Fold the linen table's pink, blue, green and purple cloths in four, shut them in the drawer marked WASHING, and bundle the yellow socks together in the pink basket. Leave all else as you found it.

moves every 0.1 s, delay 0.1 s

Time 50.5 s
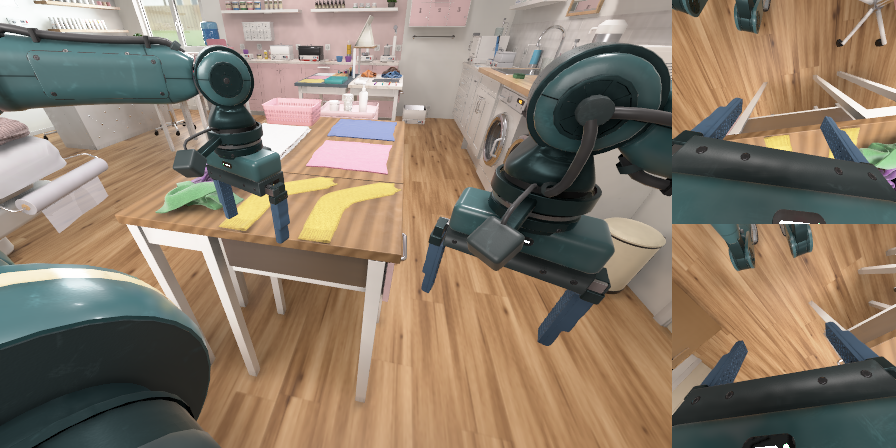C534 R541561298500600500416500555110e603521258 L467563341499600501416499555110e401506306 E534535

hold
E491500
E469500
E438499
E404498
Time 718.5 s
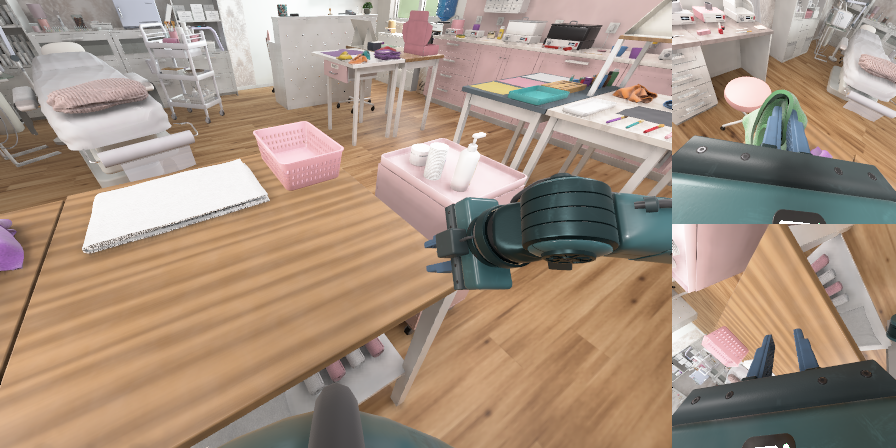C539 R539579326479581555501556417028e624536278 L279537319418538542546500589009e367536237 E500540

L511466497502503503500
L513467498501503503500
L514468497501503503500
L515468496502503503500
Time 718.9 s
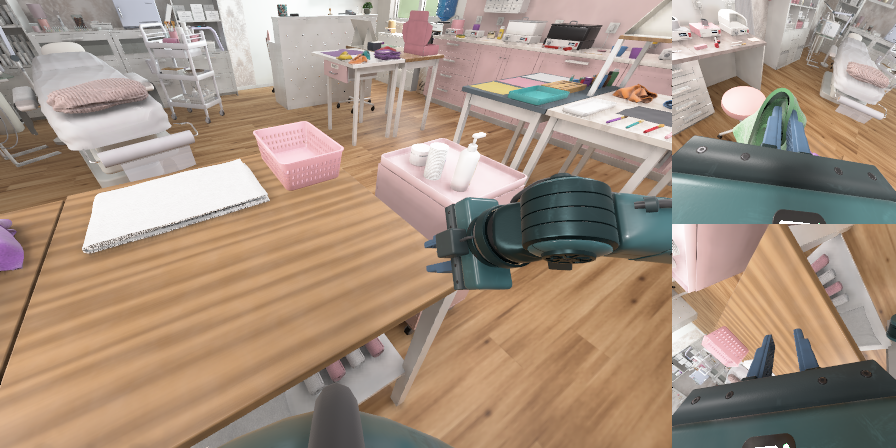C539 R539579326479581555501556417028e624536278 L284523318418533546549500587009e367535235 E500540

L517469495502503503500
L519471496502503502500
L522473496501504502500e500501494
L525476496501505503500e500501491
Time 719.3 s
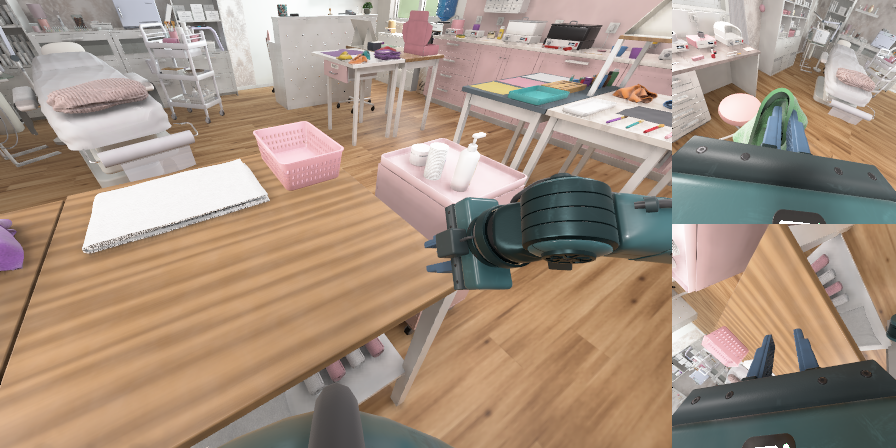C539 R539579326479581555501556417028e624536278 L292510316419529551553499585009e367534232 E500540

L528479495501507503500
L531483496501509501500
L533485497500510500500
L534487498500510500500
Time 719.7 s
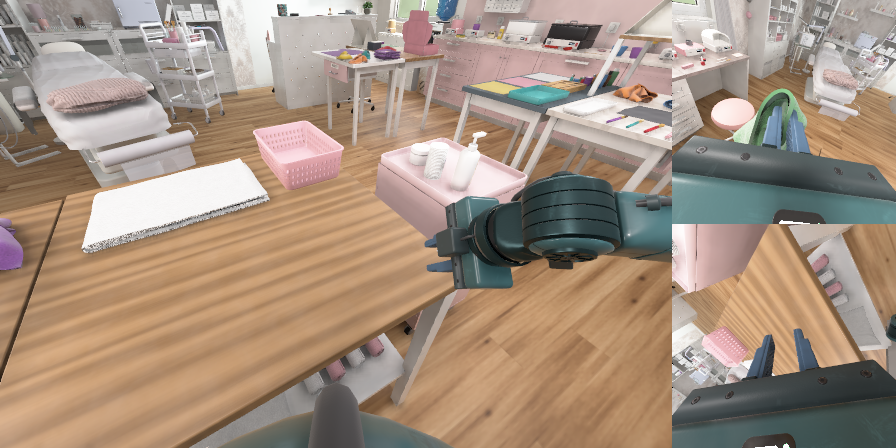C539 R539579326479581555501556417028e624536278 L304502314424526559561500579009e367533226 E500540

L534488499500510500500
L534489499500509500500
L535491499500509500500
L535492499500508500500e501501493
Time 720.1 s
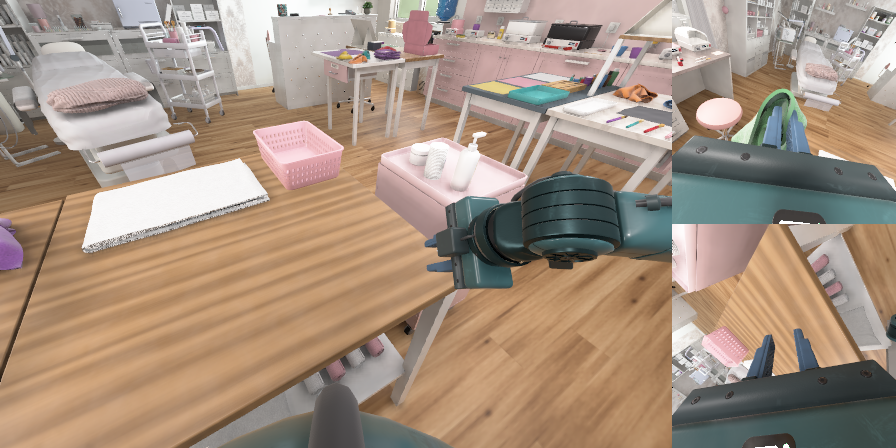C539 R539579326479581555501556417028e624536278 L319497314432526569571500570008e368532221 E500540

L535493500500508500500e500504497
L536494501500508500500
L536495501500508500500
L536495500500508500500
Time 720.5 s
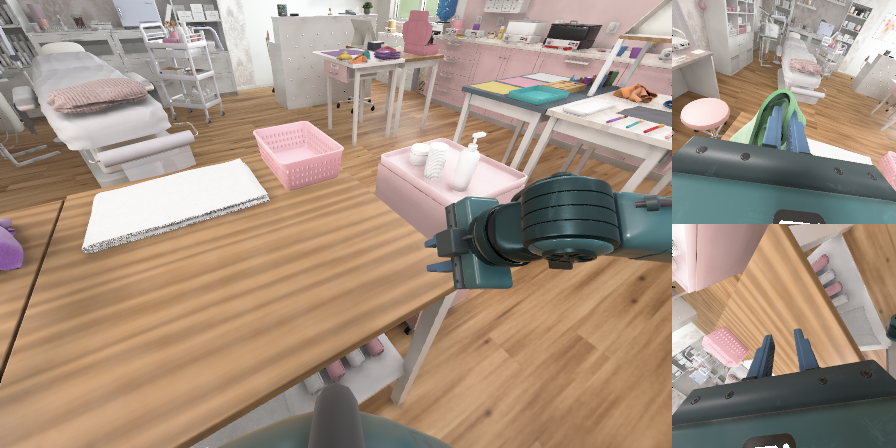C539 R539579326479581555501556417028e624536278 L334494314440526576578500562008e368533219 E500540

L536496500500508500500
L535497501500507500500
L535498501500507500500
L535499501500507500500
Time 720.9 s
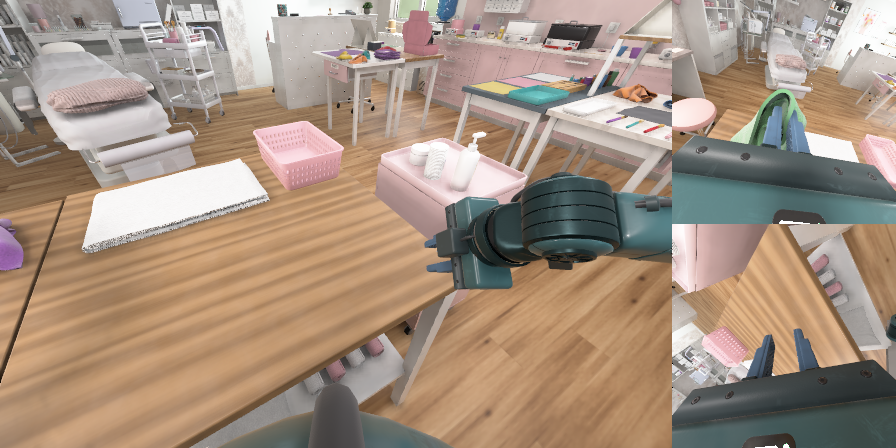C539 R539579326479581555501556417028e624536278 L349492314448526582584500554008e368533219 E500540

L528499501500505500500
L520500501500504500500
L510500501
hold
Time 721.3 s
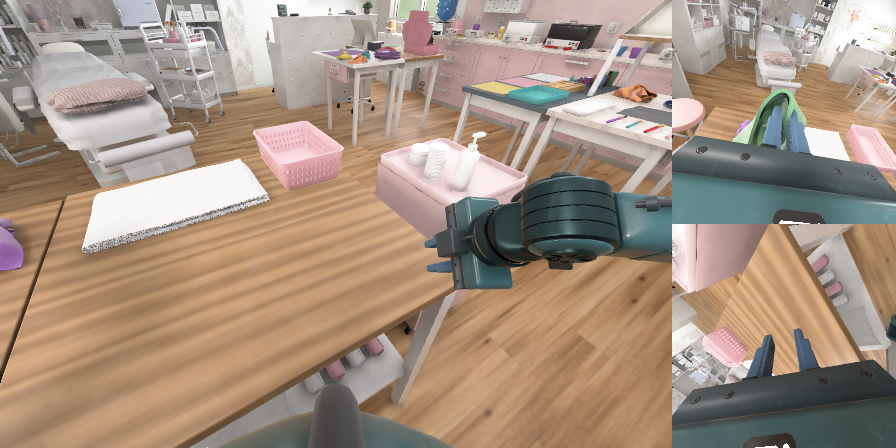C539 R539579326479581555501556417028e624536278 L360492315454526585588500548008e368533220 E500540

L500500500
hold
hold
L500500500500501500500
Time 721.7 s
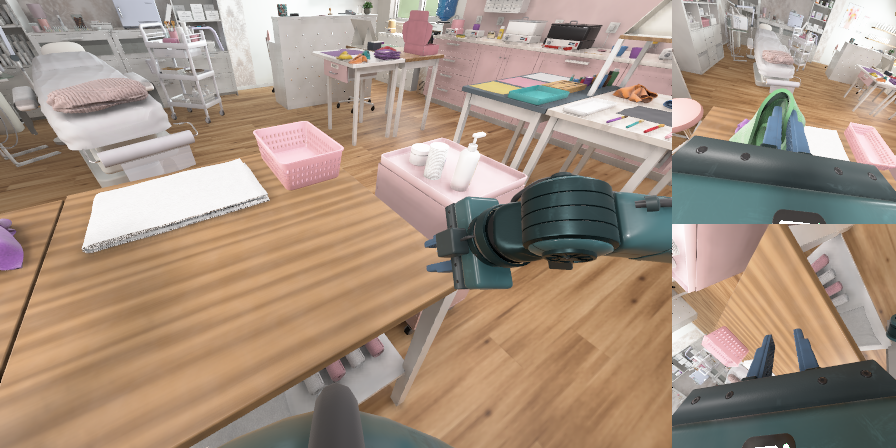C539 R539579326479581555501556417028e624536278 L360492315454526585588500548008e368533220 E500540

hold
hold
hold
hold
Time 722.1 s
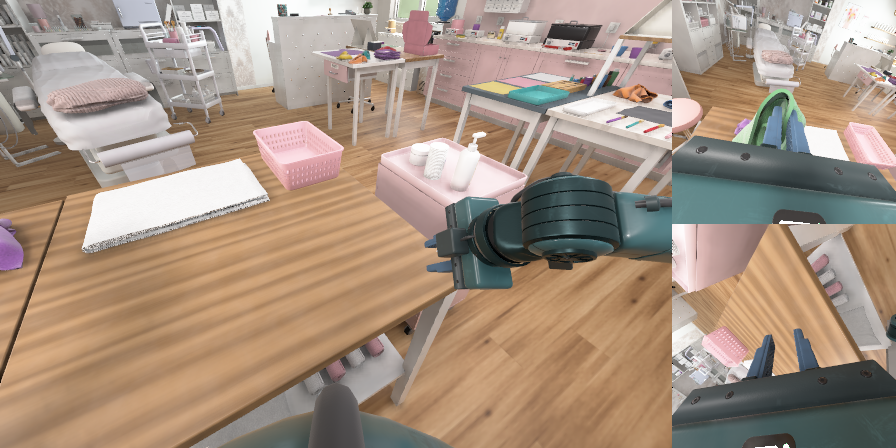C539 R539579326479581555501556417028e624536278 L360492315454526585588500547008e368533220 E500540

L500499500
hold
hold
hold
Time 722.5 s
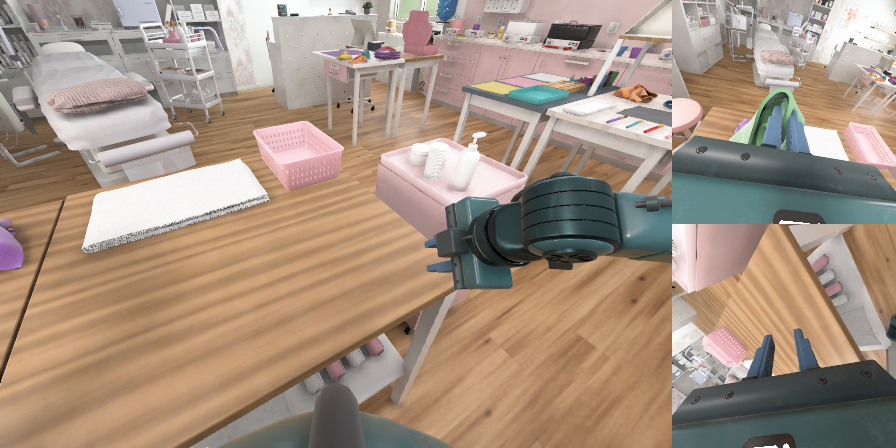C539 R539579326479581555501556417028e624536278 L360492315454526585588500547008e368533220 E500540

hold
hold
hold
hold
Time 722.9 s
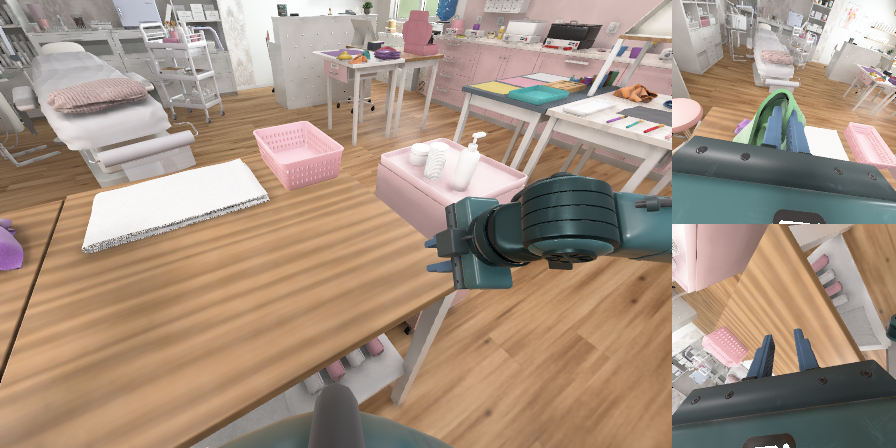C539 R539579326479581555501556417028e624536278 L360492315454526585588500547008e368533220 E500540

hold
hold
hold
hold
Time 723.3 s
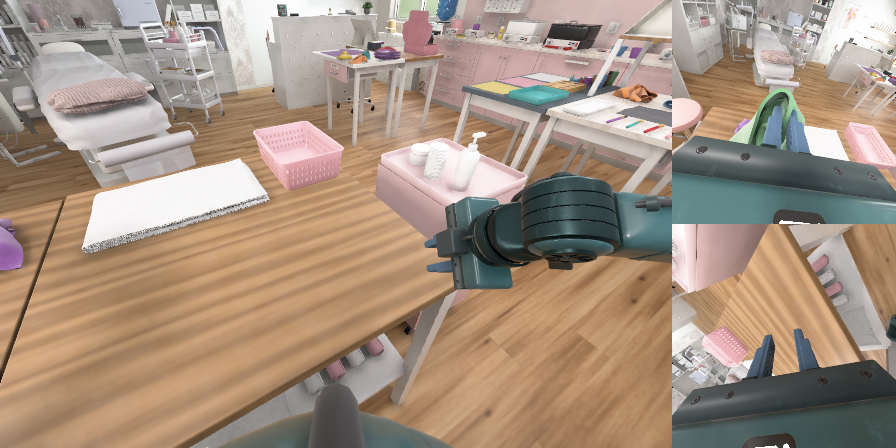C539 R539579326479581555501556417028e624536278 L360492315454526585588500547008e368533220 E500540

hold
hold
hold
hold
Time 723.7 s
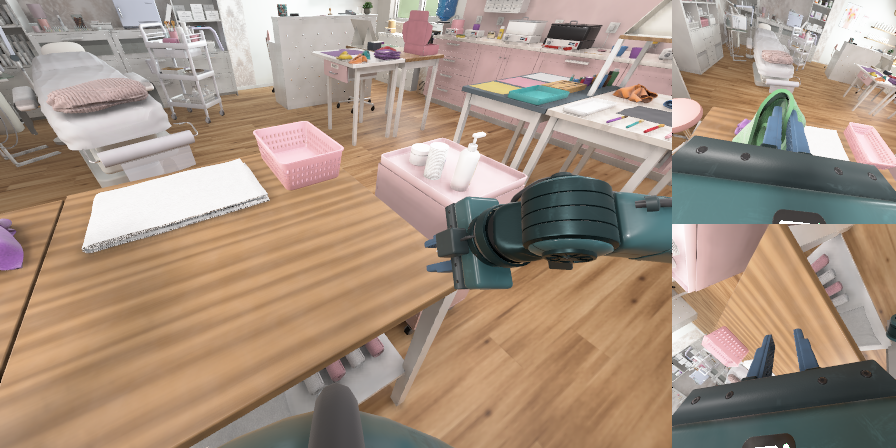C539 R539579326479581555501556417028e624536278 L360492315454526585588500547008e368533220 E500540

hold
hold
hold
hold
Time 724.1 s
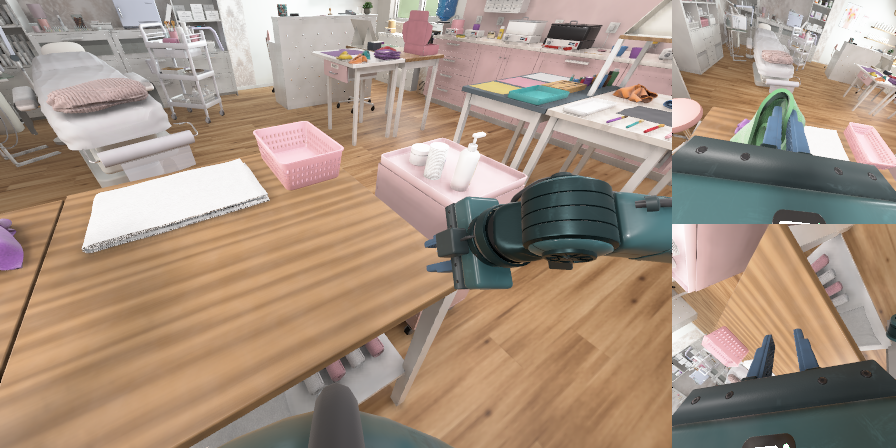C539 R539579326479581555501556417028e624536278 L360492315454526585588500547008e368533220 E500540

hold
hold
hold
hold
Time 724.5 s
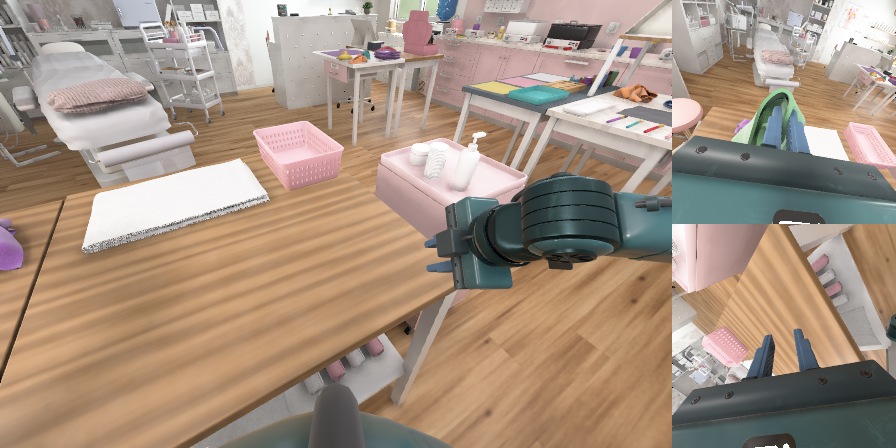C539 R539579326479581555501556417028e624536278 L360492315454526585588500547008e368533220 E500540

hold
hold
hold
hold
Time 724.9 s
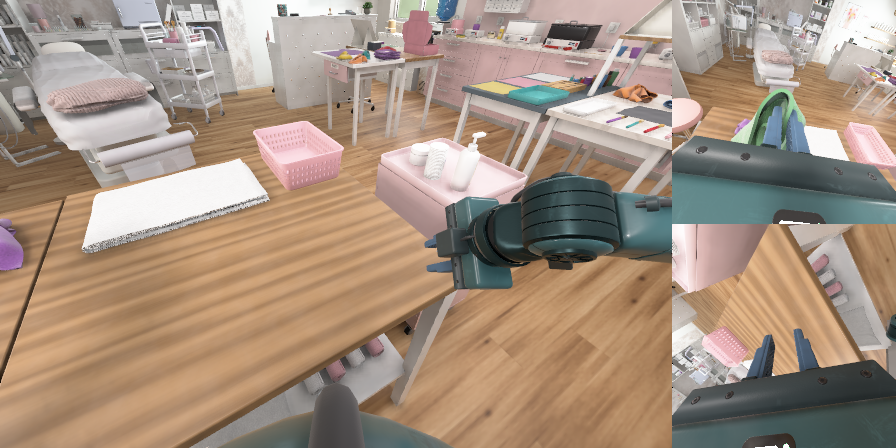C539 R539579326479581555501556417028e624536278 L360492315454526585588500547008e368533220 E500540

hold
hold
hold
hold
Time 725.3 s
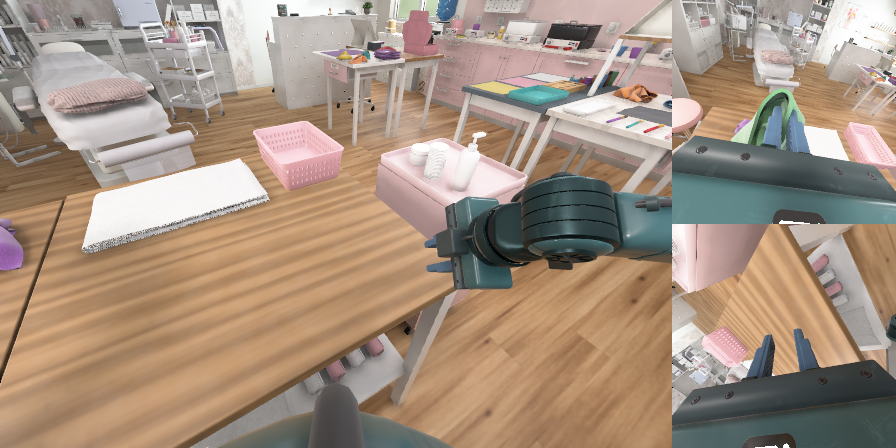C539 R539579326479581555501556417028e624536278 L360492315454526585588500547008e368533220 E500540

hold
hold
hold
hold
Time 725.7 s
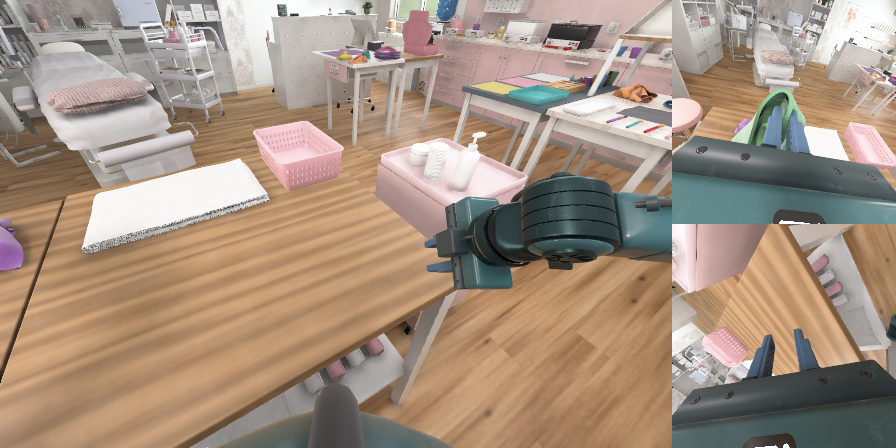C539 R539579326479581555501556417028e624536278 L360492315454526585588500547008e368533220 E500540

hold
hold
hold
L510501505500503500500
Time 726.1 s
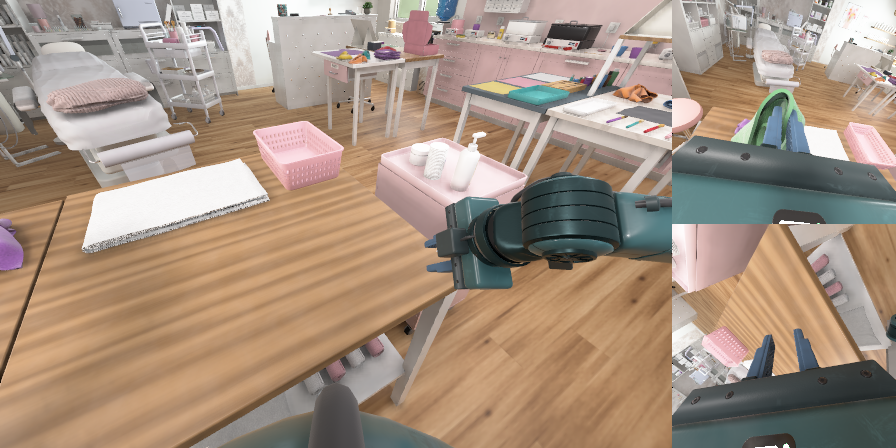C539 R539579326479581555501556417028e624536278 L360492315454526585588500547008e368533220 E500540

L520502510499505500500
L531504516498508499500
L538504519498510499500
L542505521498512500500
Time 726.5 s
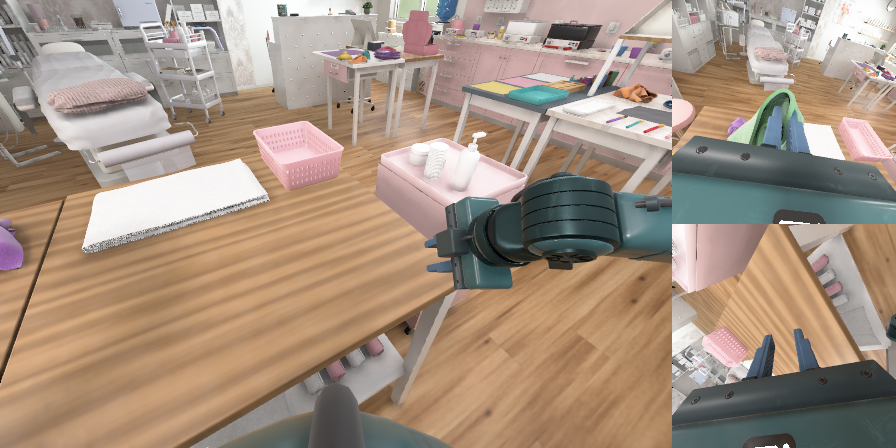C539 R539579326479581555501556417028e624536278 L370493320462528588592500540008e367533228 E500540

L542505521499512500500
L542505521499512499500
L542504521498511499500
L541504521498511500500e506501538
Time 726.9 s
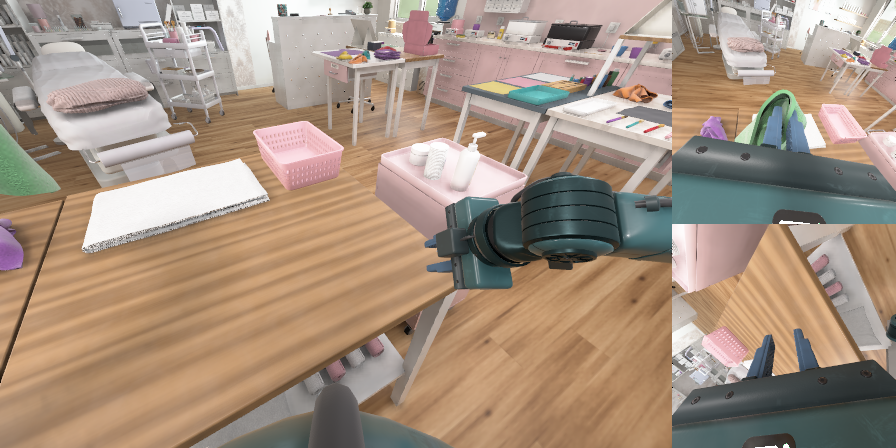C539 R539579326479581555501556417028e624536278 L388495329477530593597500524008e367535243 E500540

L541504521498511500500e506500533
L542504520499512500500
L542504520499512499500
L542504521498512499500
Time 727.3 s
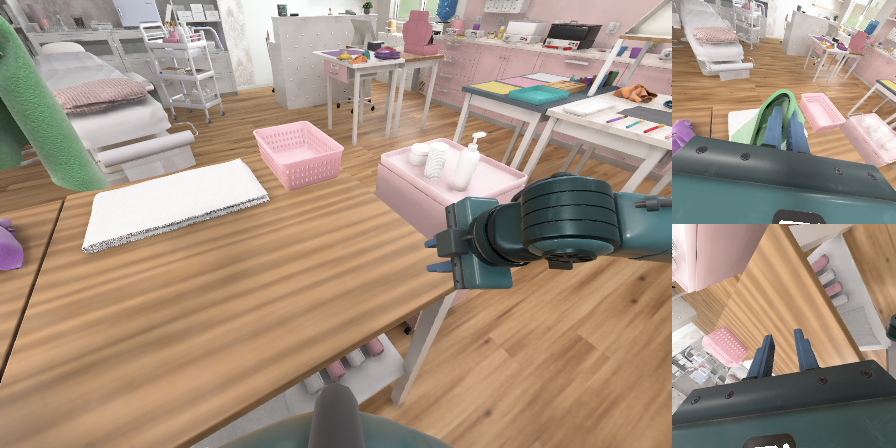C539 R539579326479581555501556417028e624536278 L405497338493533594600500508008e370535258 E500540

L541504520498511500500
L541504519499510500500
L542504518500508500500
L543504517500508500500
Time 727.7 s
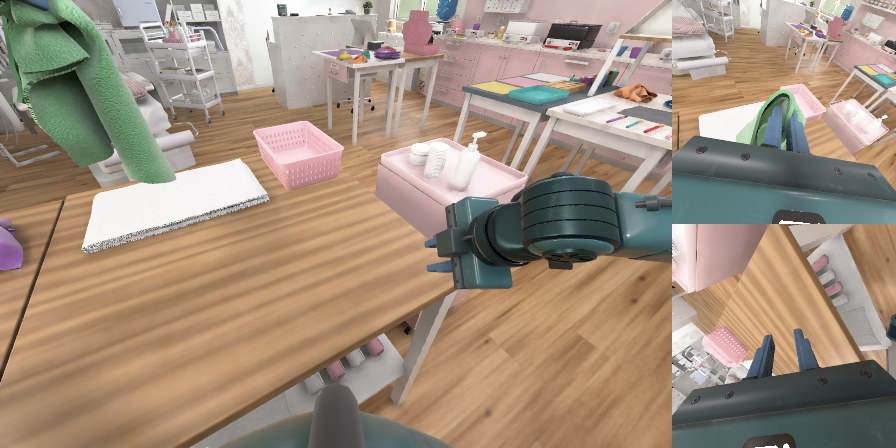C539 R539579326479581555501556417028e624536278 L423499347507535593600500493008e376535272 E500540

L543504515500508500500
L543503513500507499500
L544504511499507500500
L544504510499508500500
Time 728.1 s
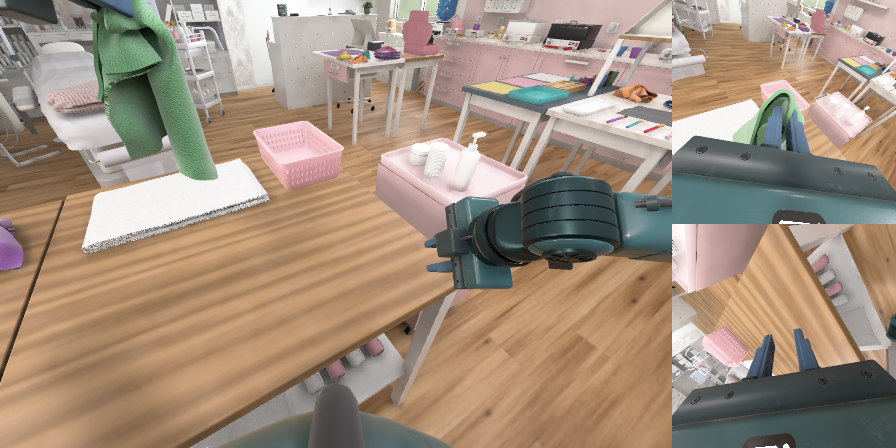C539 R539579326479581555501556417028e624536278 L442500354516535592599500483008e385534284 E500540

L544504509500508500500
L544503507500507500500
L545503506500507500500
L546503505500507500500
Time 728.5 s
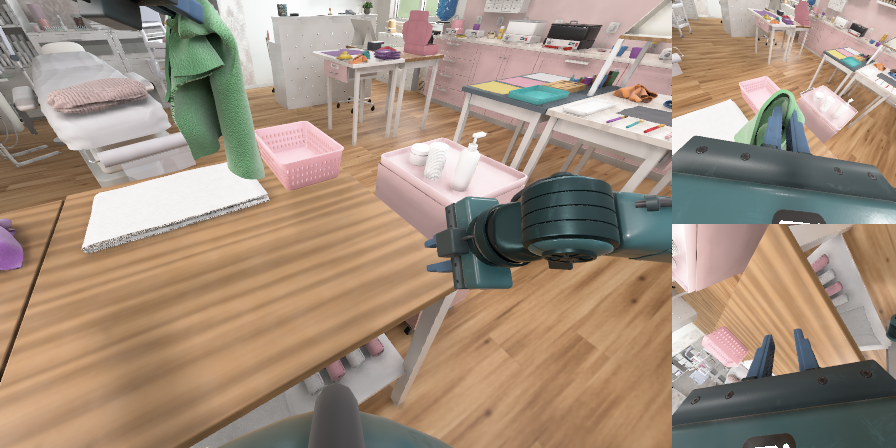C539 R539579326479581555501556417028e624536278 L461502357525537590596500473008e395533294 E500540

L546504505499507500500
L545503504499508500500
L543503504500507500500
L534502503500506500500
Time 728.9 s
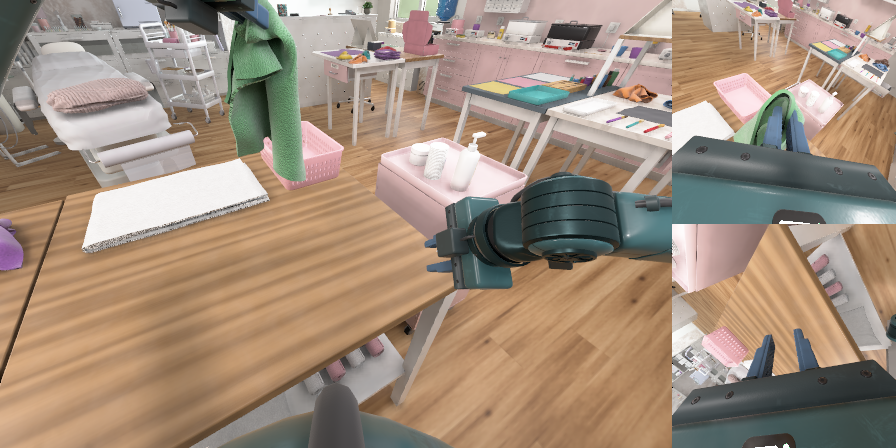C539 R539579326479581555501556417028e624536278 L480503360534538586593500463008e406531301 E500540

L525502501500504499500
L512501500500502499500
L504501500500501500500
L500500500
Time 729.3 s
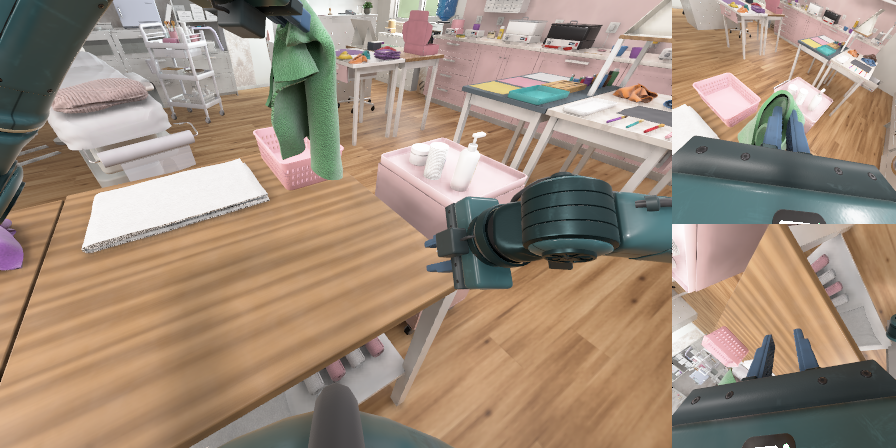C539 R539579326479581555501556417028e624536278 L489504361538538584591499459008e410531304 E500540

hold
hold
hold
hold
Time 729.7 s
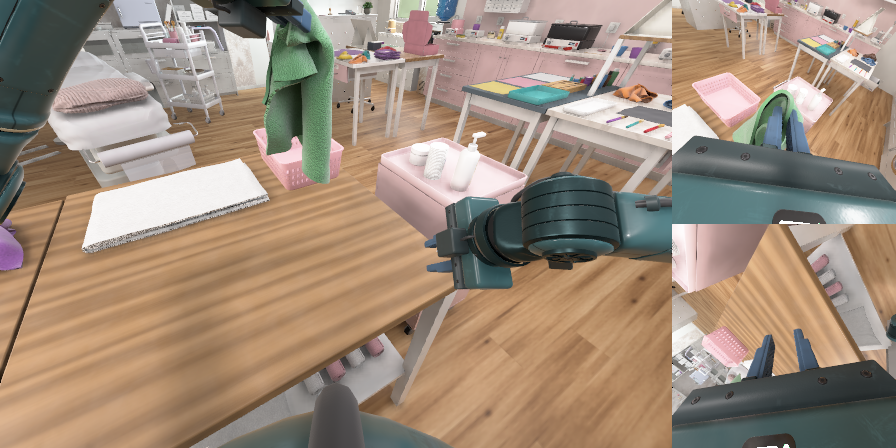C539 R539579326479581555501556417028e624536278 L489504361538538584591500459008e410531304 E500540

hold
B497499504
B489495515
B479490531
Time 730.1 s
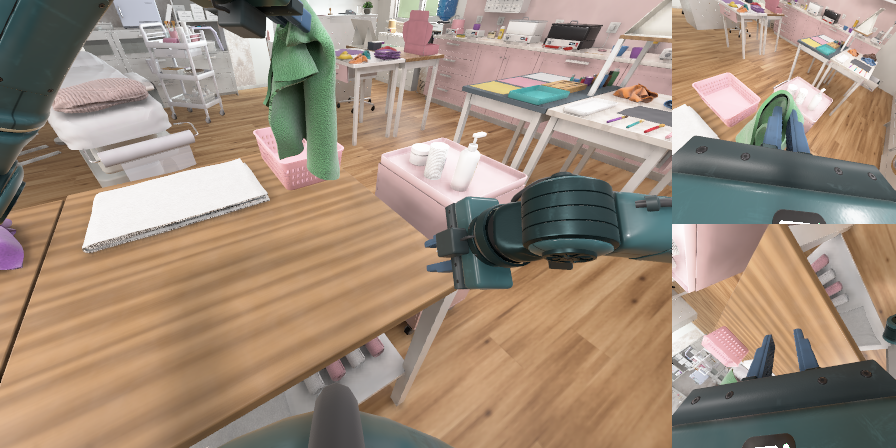C539 R539579326479581555501556417028e624536278 L489504361538538584591500459008e410531301 E500540

B469485546
B460481557
B455478565
B452476571
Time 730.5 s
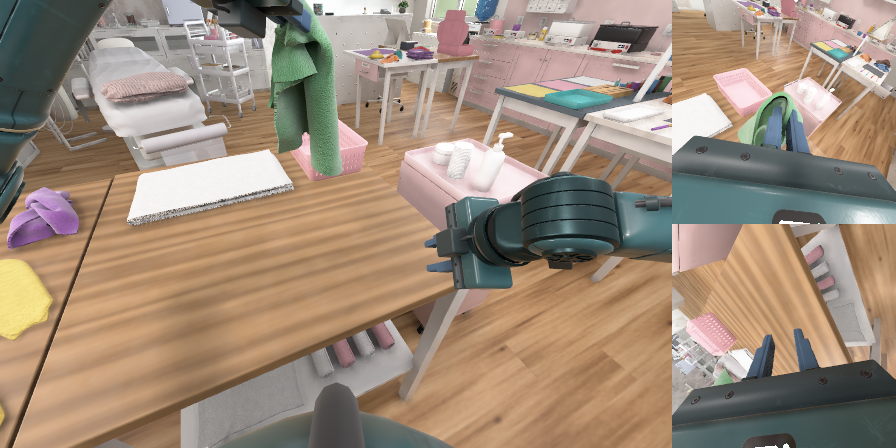C539 R539579326479581555501556417028e624536278 L489504361539538584591500459008e409531298 E500540

B450474574
B451475571
B455477566
L501500501500499500500 B462481557
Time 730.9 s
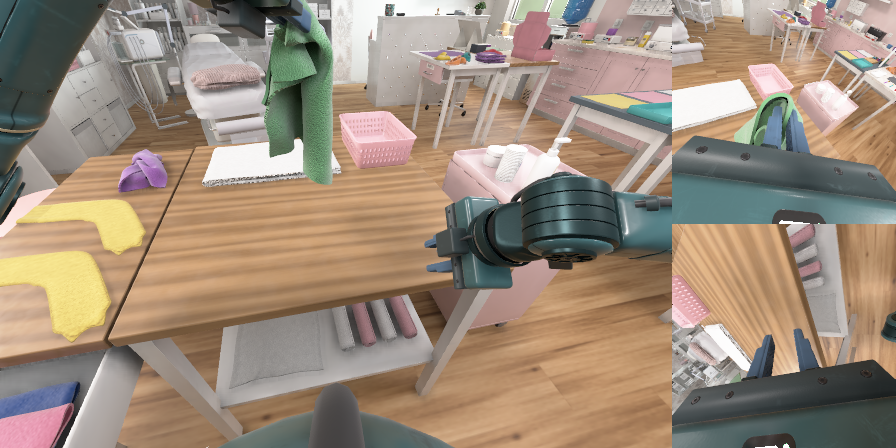C539 R539579326479581555501556417028e623536279 L489504361539538584591500458008e409531299 E500540

B470485546
B479490532
B489495516
hold
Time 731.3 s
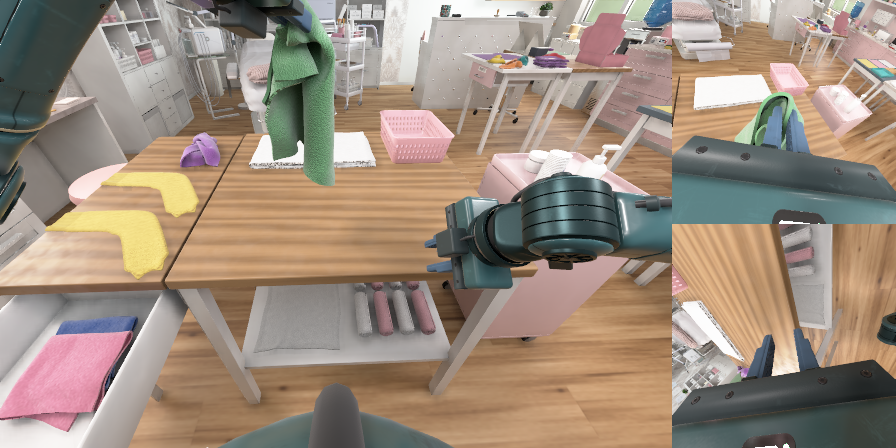C539 R539579326479581555501556417028e624536278 L489504361538537584591500459008e410531303 E500540

hold
hold
hold
hold
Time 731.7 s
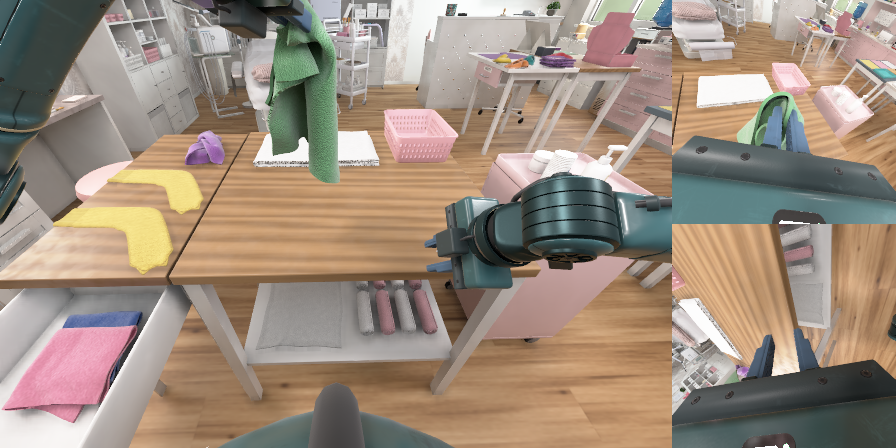C539 R539579326479581555501556417028e624536278 L489504361538538584591500459008e410531304 E500540

hold
hold
hold
hold
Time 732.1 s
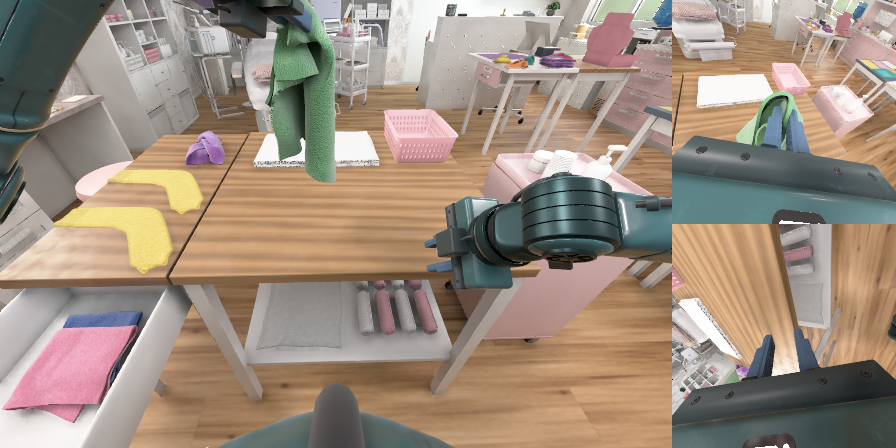C539 R539579326479581555501556417028e624536278 L489504361538538584591500459008e410531304 E500540

hold
R500498500 L500498500
R500492500e500493500 L500492500e500493500
R500485500e500485500 L500485500e500485500
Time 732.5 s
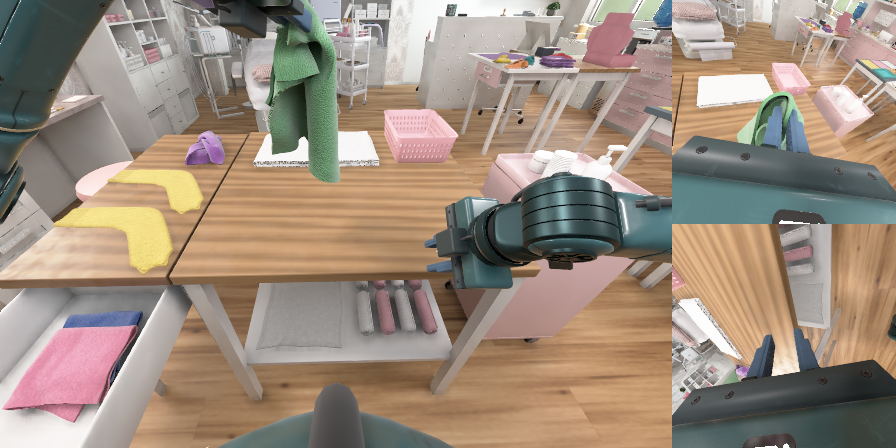C539 R539578326479581555501556417028e624535278 L489504361538538584591500459008e410530304 E500540

R500480500e500480500 L500480500e500480500
R500482500e500481500 L500482500e499481500
R500489500e500488500 L500489500
hold
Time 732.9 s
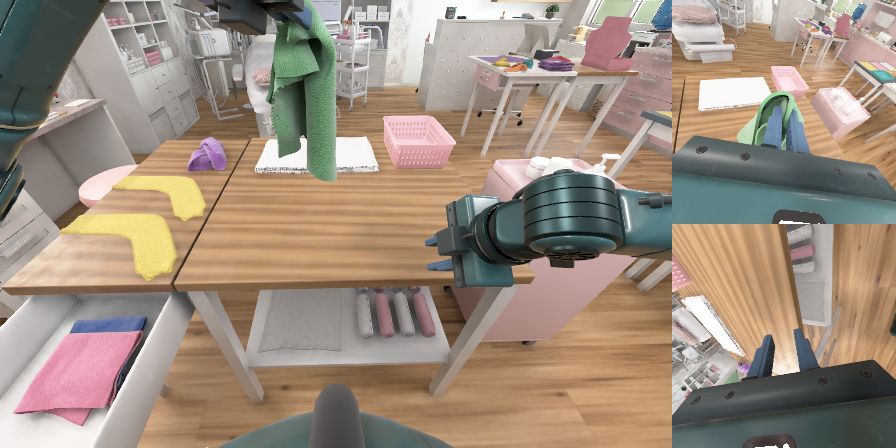C539 R539579326479581555501556417028e624536278 L489504361538538584591500459008e410530304 E500540

hold
hold
hold
hold
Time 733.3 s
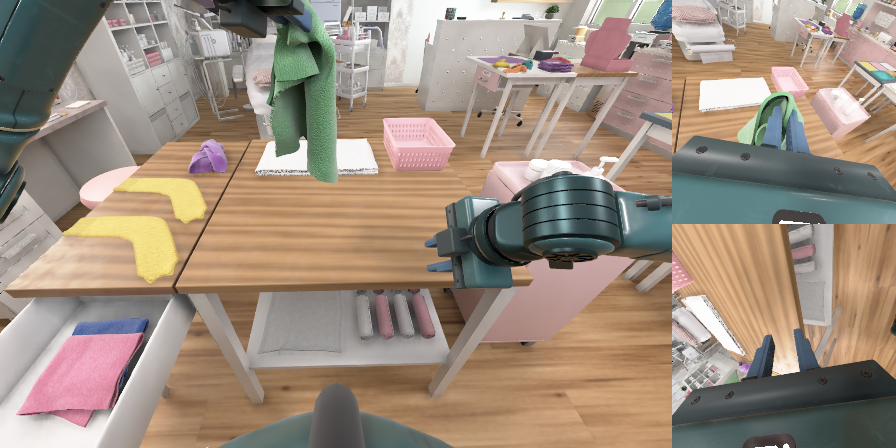C539 R539579326479581555501556417028e624536278 L489504361538538584591500459008e410530304 E500540

hold
hold
hold
hold
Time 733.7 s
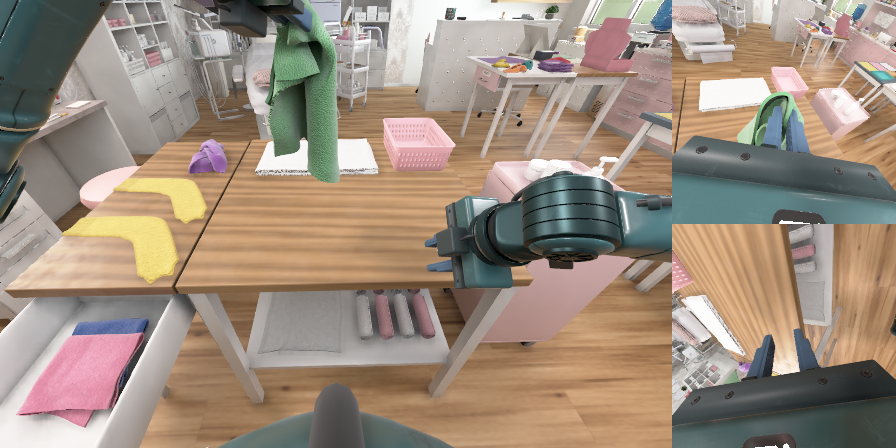C539 R539578326479581555501556417028e624536278 L489504361538538584591500459008e410530304 E500540

hold
hold
hold
hold
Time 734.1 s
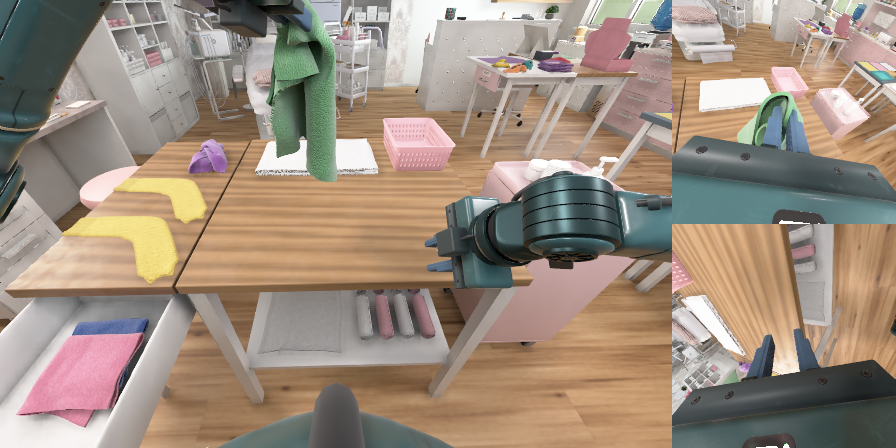C539 R539578326479581555501556417028e624536278 L489504361538538584591500459008e410530304 E500540

hold
hold
hold
hold
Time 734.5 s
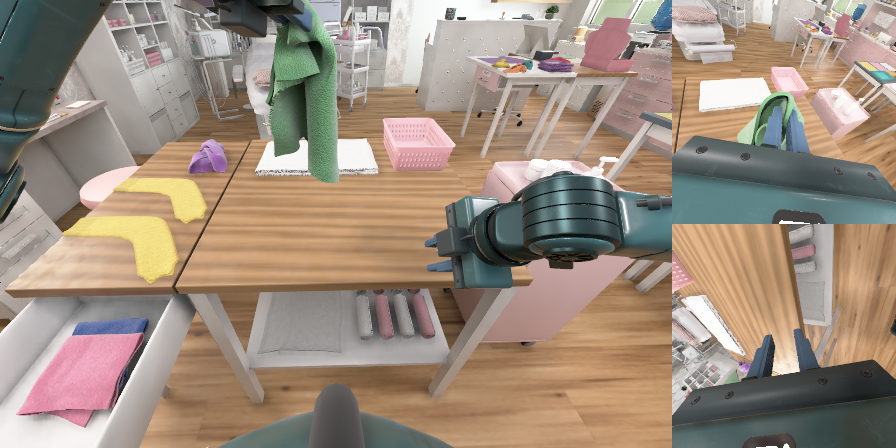C539 R539578326479581555501556417028e624536278 L489504361538538584591500459008e410530304 E500540

hold
hold
hold
hold
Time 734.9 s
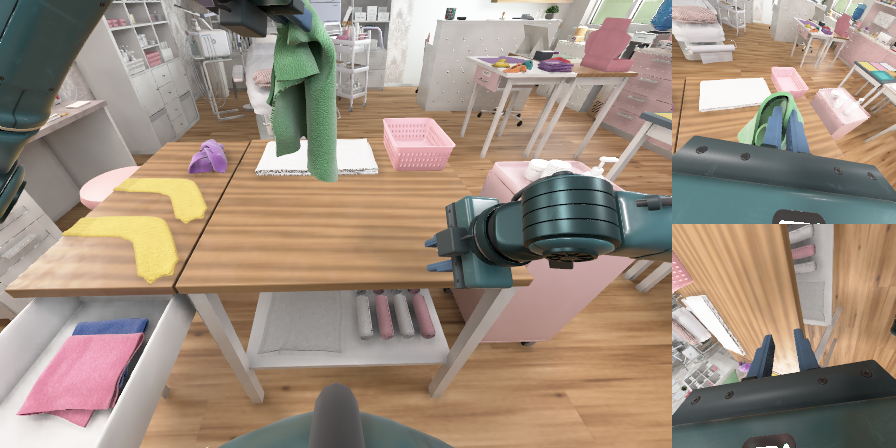C539 R539578326479581555501556417028e624536278 L489504361538538584591500459008e410530304 E500540

hold
hold
hold
hold
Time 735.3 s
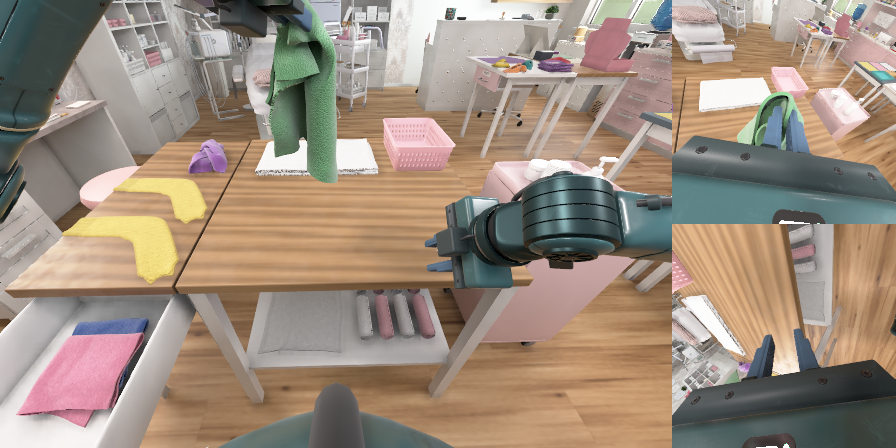C539 R539578326479581555501556417028e624536278 L489504361538538584591500459008e410530304 E500540

hold
hold
hold
hold
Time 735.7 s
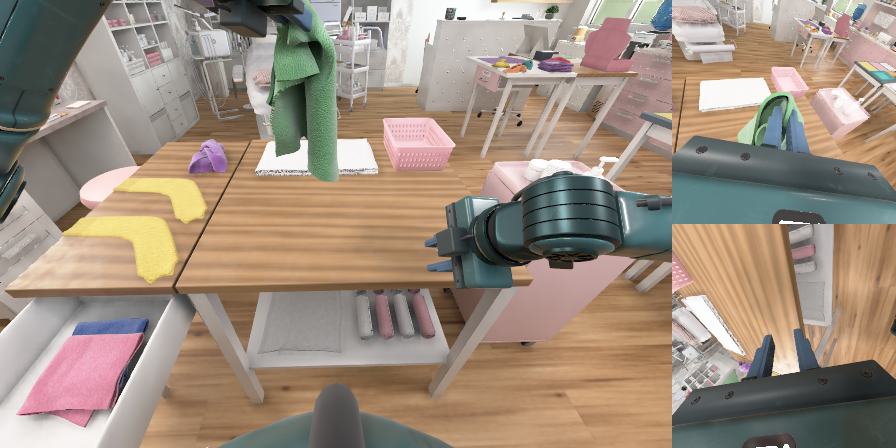C539 R539578326479581555501556417028e624536278 L489504361538538584591500459008e410530304 E500540

hold
hold
hold
hold
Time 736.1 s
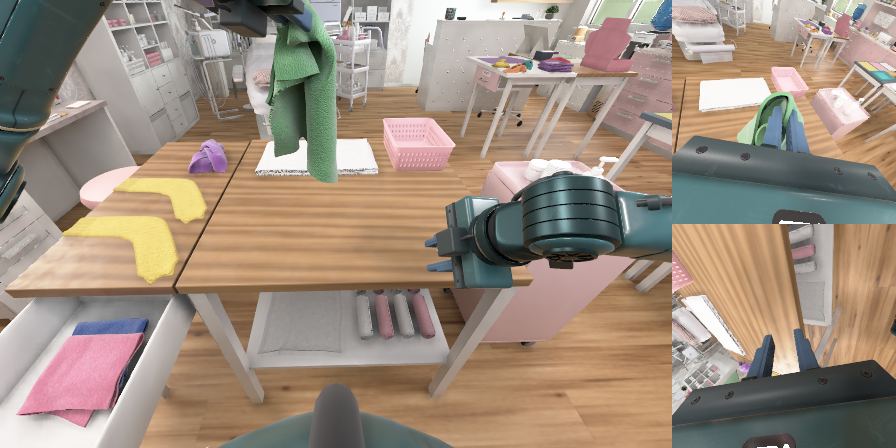C539 R539578326479581555501556417028e624536278 L489504361538538584591500459008e410530304 E500540

hold
hold
hold
hold
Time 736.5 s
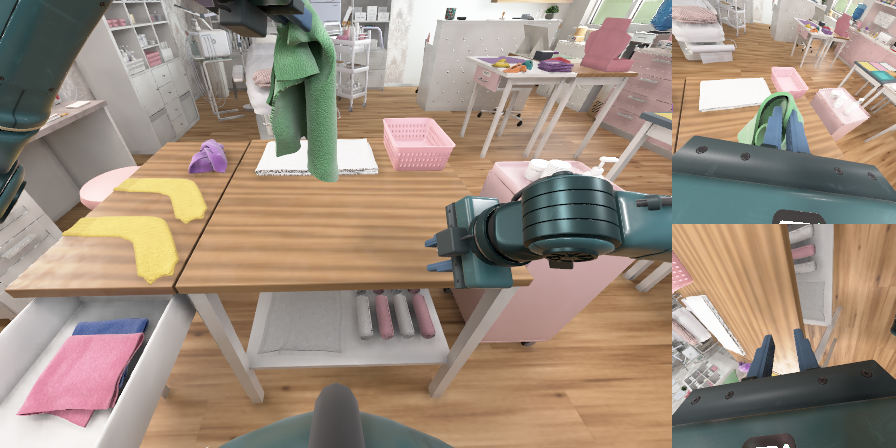C539 R539578326479581555501556417028e624536278 L489504361538538584591500459008e410530304 E500540

R498496502501499504503
R495492504503498508500
R492487507504496512500
R491484508505495514500
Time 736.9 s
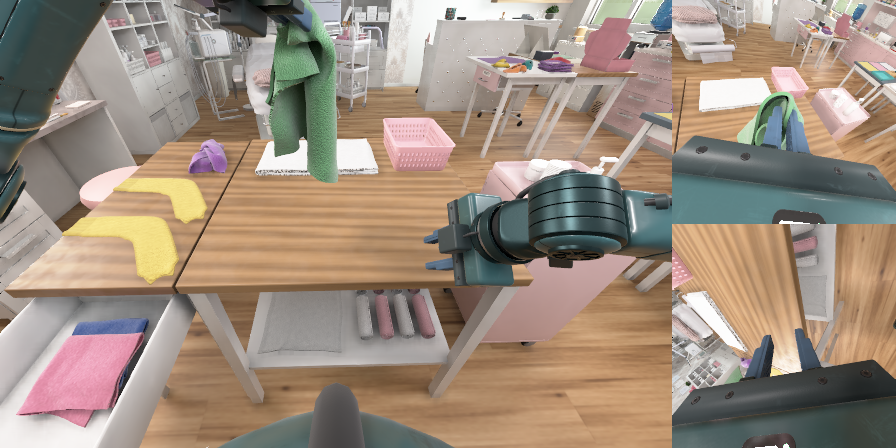C539 R537576327471578556498558419031e626536275 L489504361538538584591500459008e410530304 E500540

R491482509505495516500
R490482509505495516500
R491483509505495516500
R491483509505496516500
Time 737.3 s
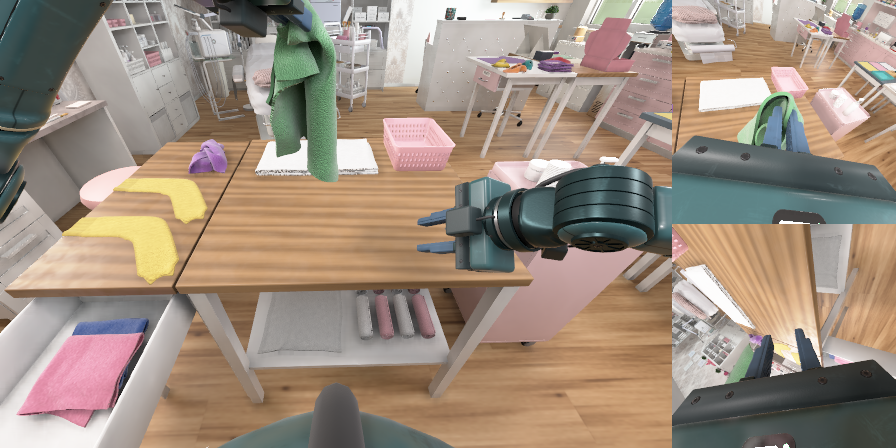C539 R533569331450565558490562422031e629538268 L489504361538538584591500459008e410530304 E500540

R492484508505496516500
R492484508505495516500
R493484508503495516500
R492485508499495516500
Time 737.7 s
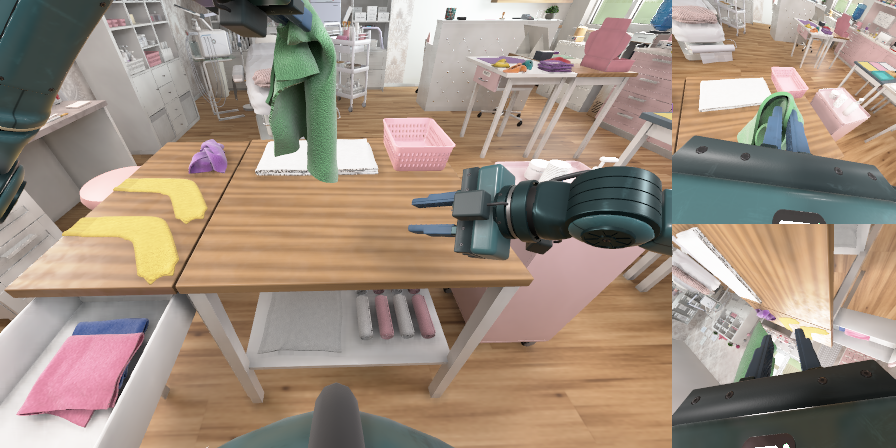C539 R529562335433547558480563425031e631540264 L489504361538538584591500459008e410530304 E500540

R493485508496495515500
R493485508494494515500
R493485508493494515500
R493486507492494515500
